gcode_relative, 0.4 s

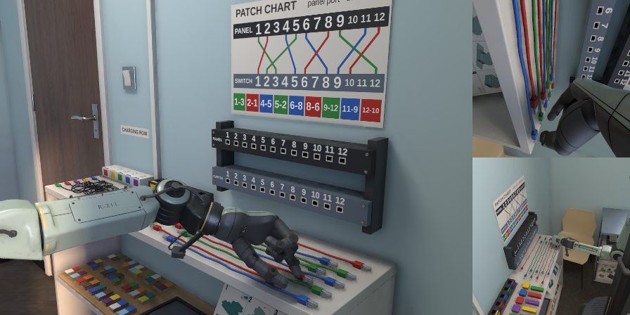R 463 419 40, 81 -21 -54, 29 95 7, 12, tips 20 34 148, 21 78 150, 7 52 90, -13 48 80. Base. Camera 698 -254 411, -45 87 -20, 89 45 0

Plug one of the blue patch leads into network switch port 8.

G91 G1 X4.2 Y-2.0 Z-2.2 A0.0 B0.0 C0.0 S12.0
